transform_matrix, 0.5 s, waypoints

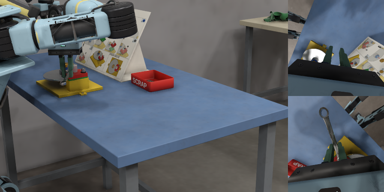R 309 -111 92, 1 -1 -100, -79 61 -2, 14. L 389 251 182, 1 1 -100, 91 40 1, 22. Base. Camera -326 -1636 533, 50 81 -31, 84 -54 -2
right matrix: -0.609 -0.793 0.014 0.309 -0.793 0.609 -0.012 -0.111 0.001 -0.018 -1.000 0.092; gripper: 0.014
left matrix: -0.404 0.915 0.008 0.389 0.915 0.404 0.013 0.251 0.008 0.013 -1.000 0.182; gripper: 0.022
base: 0.000 0.000 0.000

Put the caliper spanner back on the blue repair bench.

right matrix: -0.515 -0.857 0.001 0.307 -0.857 0.515 0.001 -0.128 -0.001 -0.001 -1.000 0.092; gripper: 0.000
left matrix: -0.404 0.915 0.009 0.388 0.915 0.404 0.011 0.252 0.007 0.013 -1.000 0.182
